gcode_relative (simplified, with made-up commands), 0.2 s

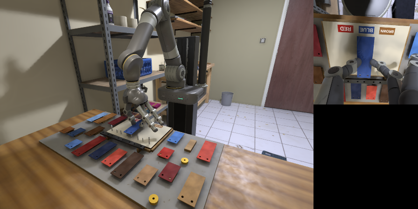R 524 24 80, -4 -1 -100, -1 100 -1, 23, tips 0 -24 176, 30 122 160, 0 22 178, -30 122 160. Base. Camera 1014 457 408, -79 -51 -35, -53 85 -3

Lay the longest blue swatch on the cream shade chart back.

G91 G1 X-0.5 Y0.5 Z-4.3 A0.4 B-2.0 C0.0 S20.0
